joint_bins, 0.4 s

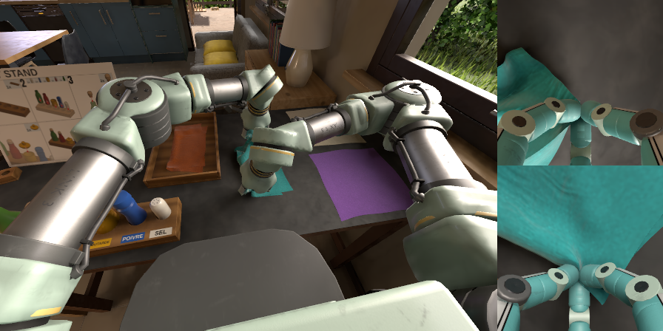R joints 93 30 -96 134 -143 101 74, 411 -78 29, 31 10 -95, -95 0 -31, 2, tips 0 -10 147, 8 3 146, -8 4 146. L joints 98 -11 -103 59 -125 90 52, 621 -119 59, 39 3 -92, 92 10 39, 2, tips 0 9 145, 8 -3 146, -8 -4 146. Torso joints 244. Base. Head -10 48. Camera 104 -15 478, 65 -12 -75, -17 -98 0

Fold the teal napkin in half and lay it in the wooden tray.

128 128 128 128 128 128 128 0 128 128 128 128 128 128 128 128 128 129 131 129 132 129 128 128 0 128 128 128 128 128 128 128 128 128 128 128 128 128 128 128
